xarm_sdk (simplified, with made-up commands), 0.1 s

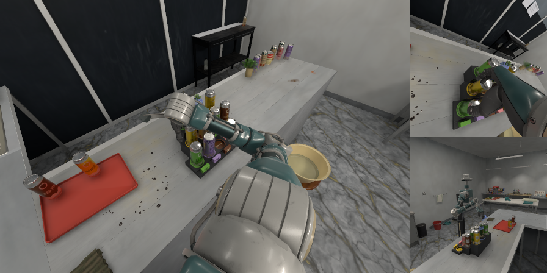R 408 -410 251, 1 0 -100, 67 -74 1, 70, tips 15 5 125, 24 89 126, 6 89 126, -10 40 66, -21 39 59. Base. Head -60 47. Camera 91 -75 714, 34 -59 -74, -87 -50 0
arm.set_servo_cartesian([408.0, -410.1, 251.5, 179.6, -0.3, 42.2])
arm.set_gripper_position(616)
arm.move_thumb(15.0, 4.7, 124.7)
arm.move_index(24.2, 89.1, 126.0)
arm.move_middle(6.3, 89.4, 125.8)
arm.move_ring(-9.8, 40.5, 66.1)
arm.move_little(-20.9, 39.4, 59.4)
base.move(0.0, 0.0, 0.0)
head.move(-60.0, 47.2)

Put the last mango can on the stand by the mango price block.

arm.set_servo_cartesian([454.4, -377.3, 243.7, 179.7, -0.3, 45.8])
arm.set_gripper_position(619)
arm.move_thumb(15.0, 4.4, 124.7)
arm.move_index(24.2, 89.4, 125.9)
arm.move_middle(6.3, 89.6, 125.8)
arm.move_ring(-9.9, 40.6, 66.0)
arm.move_little(-21.3, 39.4, 58.7)
